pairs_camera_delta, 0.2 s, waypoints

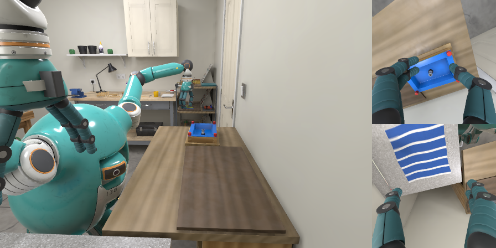R -198 59 291, 1 95 30, 25 -29 92, 126, tips 0 -75 146, 12 74 147, -12 74 147. L 8 -115 1239, 1 95 31, 54 -26 80, 60, tips 0 39 145, 12 -38 147, -12 -38 146. Base. Camera 454, 0 -95 -30

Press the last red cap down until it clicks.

R: position x=+0 y=+0 z=+0 | L: position x=-2 y=-4 z=-3 rotation rx=-0.3 ry=+0.0 rz=+0.0 grip=+1 thumb thumb_x=+0 thumb_y=+0 thumb_z=+0 index index_x=+0 index_y=+0 index_z=+0 middle middle_x=+0 middle_y=+0 middle_z=+0
